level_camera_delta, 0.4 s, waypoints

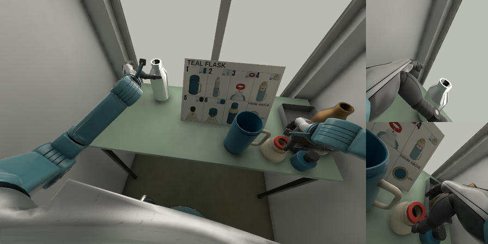R 407 510 274, 0 100 0, 48 0 88, 81, tips 15 -1 125, 24 94 126, 7 95 126. L -154 390 526, 48 48 73, 84 -1 -55, 96, tips 15 27 114, 21 -121 114, 4 -122 115. Camera 642, 0 83 56, 100 0 0

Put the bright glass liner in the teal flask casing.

R500500500500500500499t500500500i500500500m500500500 L500498539498489502500t500500500i500500500
